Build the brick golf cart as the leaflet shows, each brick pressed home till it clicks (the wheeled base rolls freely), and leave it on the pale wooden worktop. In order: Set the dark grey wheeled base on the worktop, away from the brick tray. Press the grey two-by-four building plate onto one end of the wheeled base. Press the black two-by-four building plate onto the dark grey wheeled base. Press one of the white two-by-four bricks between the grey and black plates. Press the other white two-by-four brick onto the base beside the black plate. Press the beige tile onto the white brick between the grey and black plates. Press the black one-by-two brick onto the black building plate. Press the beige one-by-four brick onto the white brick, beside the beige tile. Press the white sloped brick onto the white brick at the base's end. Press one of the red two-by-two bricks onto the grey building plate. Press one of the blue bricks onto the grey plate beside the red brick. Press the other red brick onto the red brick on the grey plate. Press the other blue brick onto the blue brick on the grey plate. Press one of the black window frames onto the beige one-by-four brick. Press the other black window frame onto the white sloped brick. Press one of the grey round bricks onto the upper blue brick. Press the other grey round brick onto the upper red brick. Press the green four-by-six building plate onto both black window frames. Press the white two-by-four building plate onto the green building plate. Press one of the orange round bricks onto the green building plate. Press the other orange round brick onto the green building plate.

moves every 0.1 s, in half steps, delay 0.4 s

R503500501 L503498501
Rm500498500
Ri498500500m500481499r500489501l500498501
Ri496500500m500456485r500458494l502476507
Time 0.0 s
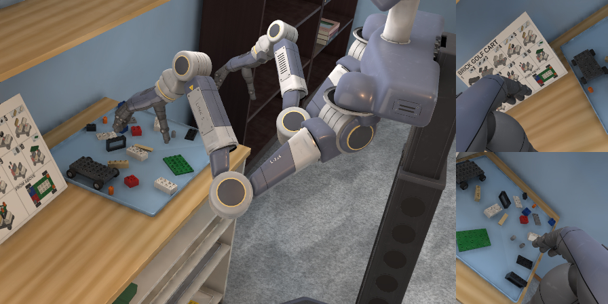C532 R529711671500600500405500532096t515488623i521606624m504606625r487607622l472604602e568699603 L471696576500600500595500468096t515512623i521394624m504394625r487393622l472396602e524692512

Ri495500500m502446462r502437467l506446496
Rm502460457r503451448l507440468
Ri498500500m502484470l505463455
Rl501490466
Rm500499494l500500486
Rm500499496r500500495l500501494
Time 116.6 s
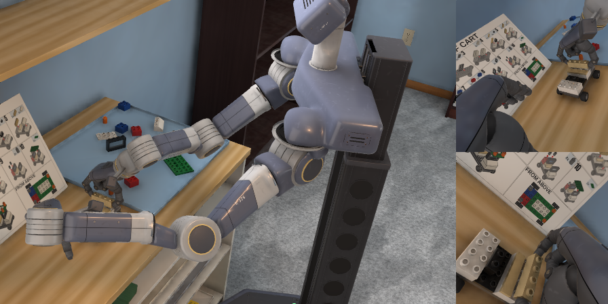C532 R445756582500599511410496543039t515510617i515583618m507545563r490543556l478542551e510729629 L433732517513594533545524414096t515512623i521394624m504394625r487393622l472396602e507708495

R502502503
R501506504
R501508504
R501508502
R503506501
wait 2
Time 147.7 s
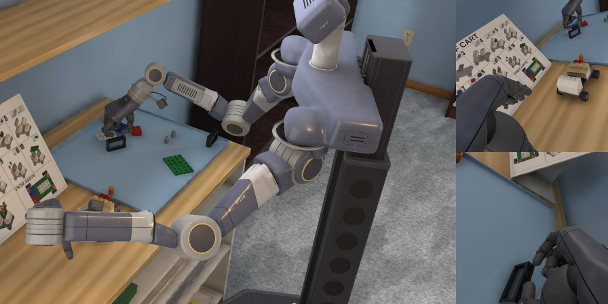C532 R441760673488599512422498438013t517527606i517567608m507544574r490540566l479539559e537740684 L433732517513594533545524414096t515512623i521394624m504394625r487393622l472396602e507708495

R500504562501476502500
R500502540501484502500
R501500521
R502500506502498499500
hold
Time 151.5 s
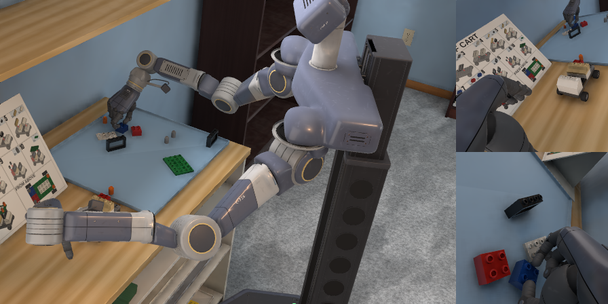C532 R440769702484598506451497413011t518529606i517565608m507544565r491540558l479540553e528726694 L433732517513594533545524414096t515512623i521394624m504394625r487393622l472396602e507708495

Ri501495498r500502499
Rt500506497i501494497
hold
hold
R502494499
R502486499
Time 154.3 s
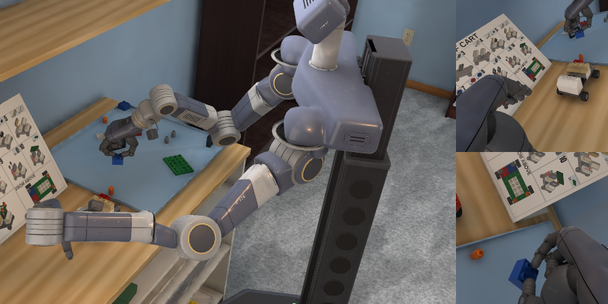C532 R448751625496598518400497491007t518531607i518562608m507545563r490543556l478541551e524742666 L433732517513594533545524414096t515512623i521394624m504394625r487393622l472396602e507708495

R511514414500532500500
R509530427500526500500
R508538457498516501500
R505534485498506501500
R502520499
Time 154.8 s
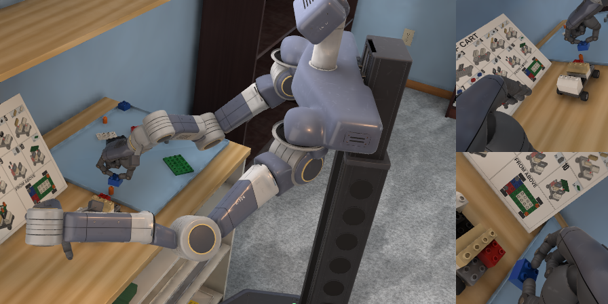C532 R451750598502598519404497527007t518531607i518562608m507545563r490543556l478541551e510733644 L433732517513594533545524414096t515512623i521394624m504394625r487393622l472396602e507708495

R501506502
hold
hold
hold
hold
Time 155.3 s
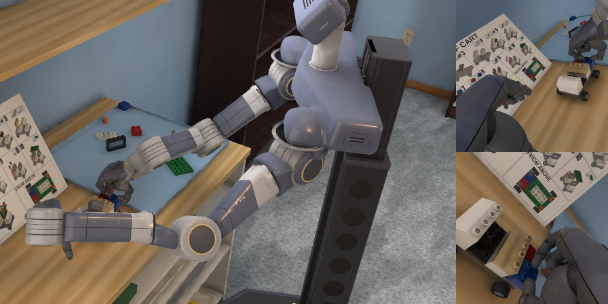C532 R453758587505598518408497540007t518531607i518562608m507545563r490543556l478541551e510731633 L433732517513594533545524414096t515512623i521394624m504394625r487393622l472396602e507708495

hold
hold
R502498503
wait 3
R498500501503502498500
R496502501506502494500
R494504499
R496506501
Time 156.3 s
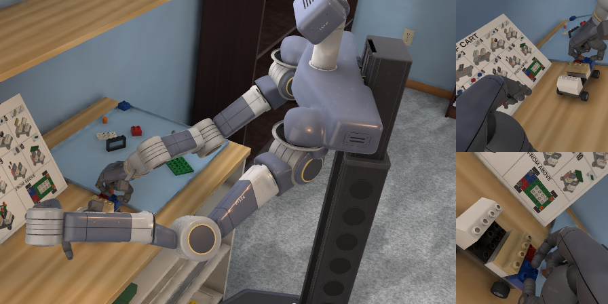C532 R452758587505598518408497539007t518531607i518562608m507545563r490543556l478541551e510732634 L433732517513594533545524414096t515512623i521394624m504394625r487393622l472396602e507708495

R499506503
hold
hold
hold
hold
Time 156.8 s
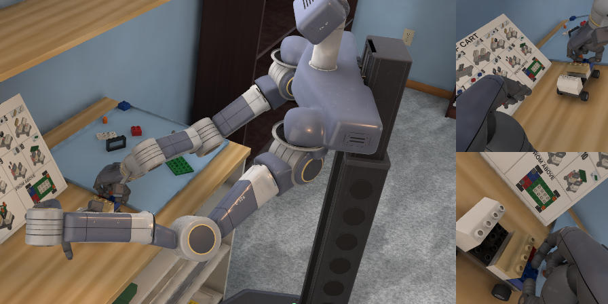C532 R451759587508598521408499540007t518531607i518562608m507545563r490543556l478541551e510730632 L433732517513594533545524414096t515512623i521394624m504394625r487393622l472396602e507708495

Rt500505498i500495498
Rt500499500i500499500
Rt500498500i500502500
Rt500497500i500503500
Ri500504500
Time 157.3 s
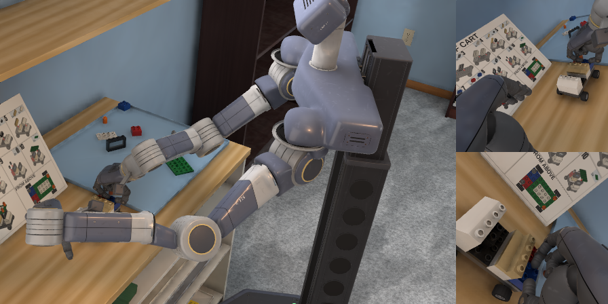C532 R451760587507598521408499540007t518531607i518562608m507545563r490543556l478541551e510730632 L433732517513594533545524414096t515512623i521394624m504394625r487393622l472396602e507708495

R503498501
hold
hold
R501496502
R501492502
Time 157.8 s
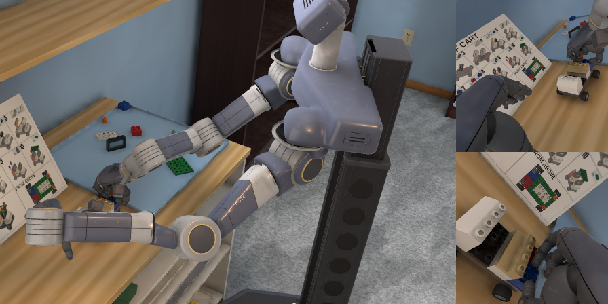C532 R451760587508598521408499540011t518529607i518564608m507545563r490543556l478541551e510730632 L433732517513594533545524414096t515512623i521394624m504394625r487393622l472396602e507708495

R502488503m500499505r500500503l501498502
R504484502m500500506r500500504l500498505
R503486501i499500500m500500506r500499504l500498505
R501492502m500500506r500498506l500500502
Rr500497504l501500502
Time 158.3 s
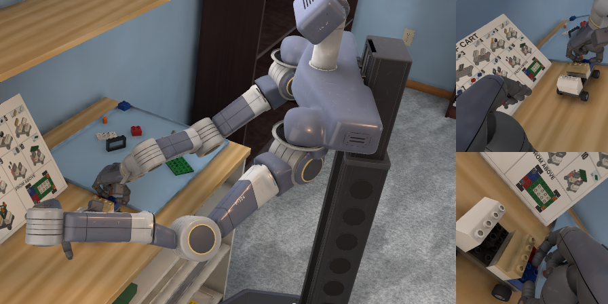C532 R451759587507598521408499540012t518528607i518566608m507545563r490543556l478541551e510730632 L433732517513594533545524414096t515512623i521394624m504394625r487393622l472396602e507708495

Rm500499504r500498503l501499502
Rr500500502l501499502
Rr500500502l500500502
hold
hold
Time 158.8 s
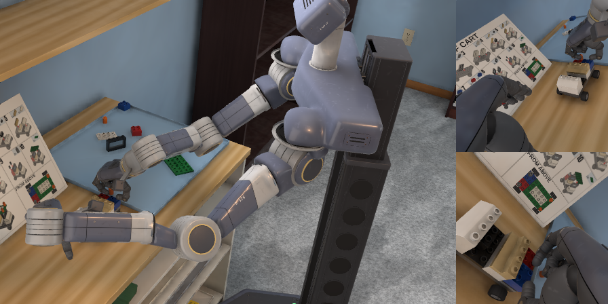C532 R451757587507598521408499540012t517528607i517566608m507544572r490541563l478539556e509729632 L433732517513594533545524414096t515512623i521394624m504394625r487393622l472396602e507708495

R503498501497506502500t500505500i501495500l500500501
R503498501493514504500
R502500503492520505500i501495500
R502500503490526507500i500496500
R504498502488528508500
R504498502489528509500t500502500
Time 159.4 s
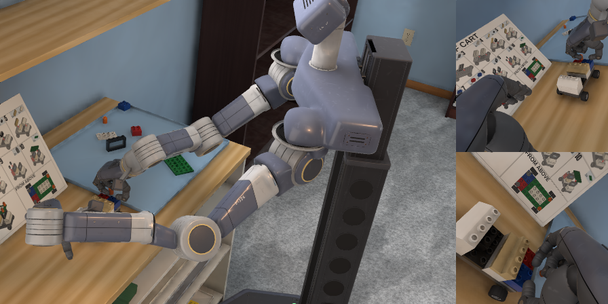C532 R451757587507598519409498542010t517529607i517565608m507543574r490540566l479539559e509729631 L433732517513594533545524414096t515512623i521394624m504394625r487393622l472396602e507708495

R502498503490526511500t500500499i500497499
R503500501489526509500t501506496i502493496m500500498r500500498l501501498
R503502501491522508500t500501499i500498499m499500500r499500500l501500500
R502506503494514506500t500500501i500503501r500500501
R502510503498508504500i499504502r500500501l500500501
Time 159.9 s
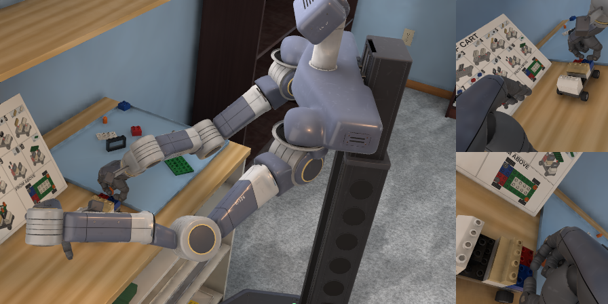C532 R451757587504600509422498562003t517533607i518559608m507543574r490540566l478539560e510730629 L433732517513594533545524414096t515512623i521394624m504394625r487393622l472396602e507708495

R501514502e499498503
R503518501
R501520502
R502528503
R502530503i499501501
